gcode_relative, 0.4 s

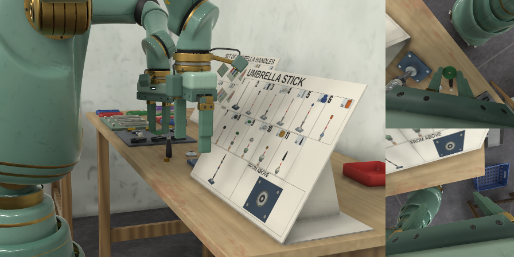R 291 -407 161, 0 0 -100, 0 -100 0, 110. L 360 10 97, 0 -1 -100, -57 82 0, 32. Base. Camera -26 -1220 353, 36 91 -19, 93 -36 1

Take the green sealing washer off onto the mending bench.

T2 G91 G1 X-5.6 Y2.9 Z-64.6 A0.0 B0.0 C0.0 S22.5
